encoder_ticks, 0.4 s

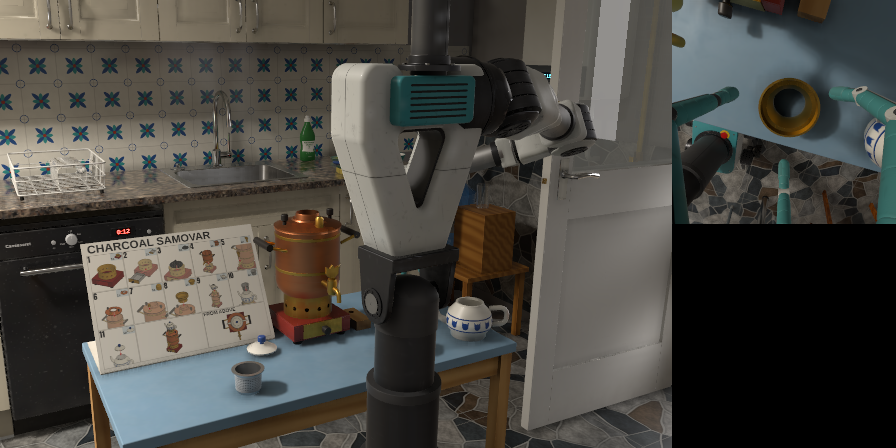R joints 59 70 -85 108 -108 66 -32, 405 -301 125, 5 6 -100, -31 -95 -7, 119, tips 0 -66 199, 57 33 200, -57 33 200. Torso joints 479. Base. Camera -770 621 698, 82 -52 -25, -54 -84 1
2715,2845,1083,3273,819,2800,1686,119,0,-66,199,57,33,200,-57,33,200,479,0,0,2048

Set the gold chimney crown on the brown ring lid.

2706,2809,1067,3240,797,2831,1665,120,0,-66,199,57,33,200,-57,33,200,479,0,0,2048
